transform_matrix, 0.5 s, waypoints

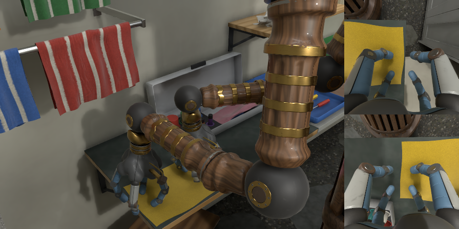R 390 185 806, 0 -14 -99, 71 70 -10, 70, tips 0 -45 179, 45 0 179, 0 45 179, -45 0 179. L 394 421 806, 0 14 -99, -71 70 10, 70, tips 0 45 179, 45 0 179, 0 -45 179, -44 0 179. Base. Camera -262 750 1541, 70 -50 -52, -60 -80 -5
right matrix: -0.707 0.707 -0.001 0.390 0.700 0.701 -0.137 0.185 -0.096 -0.097 -0.991 0.806; gripper: 0.070; thumb: 0.000 -0.045 0.179; index: 0.045 0.000 0.179; middle: 0.000 0.045 0.179; ring: -0.045 0.000 0.179
left matrix: -0.707 -0.708 0.001 0.394 -0.701 0.700 0.138 0.421 -0.098 0.097 -0.990 0.806; gripper: 0.070; thumb: 0.000 0.045 0.179; index: 0.045 0.000 0.179; middle: 0.000 -0.045 0.179; ring: -0.044 0.000 0.179
base: 0.000 0.000 0.000

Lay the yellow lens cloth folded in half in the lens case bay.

right matrix: -0.707 0.707 -0.001 0.390 0.700 0.701 -0.137 0.184 -0.096 -0.097 -0.991 0.799; middle: 0.000 0.044 0.179
left matrix: -0.707 -0.708 0.001 0.394 -0.701 0.700 0.137 0.421 -0.098 0.097 -0.991 0.802; middle: 0.000 -0.044 0.179; ring: -0.044 0.000 0.178
